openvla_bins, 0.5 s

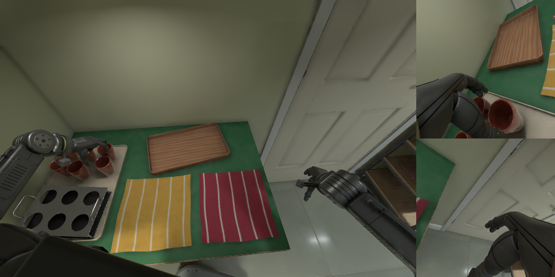R 338 159 620, 0 65 76, 38 -70 60, 81, tips 13 -11 103, 20 89 104, 5 90 105, -9 33 56, -18 33 50. L -415 68 683, 0 64 77, -51 66 -55, 69, tips 13 1 105, 20 -80 105, 5 -80 105, -8 -34 56, -18 -32 50. Base. Head 14 50. Camera 684, 0 -64 -76

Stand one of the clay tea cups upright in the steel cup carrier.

128 128 128 128 128 128 255 128 128 128 128 128 128 128 128 128 128 128 128 128 128 128 127 148 151 126 128 128 218 128 128 128 128 128 128 128 128 128 128 128 128 128 128 128 128 128 128 128 128
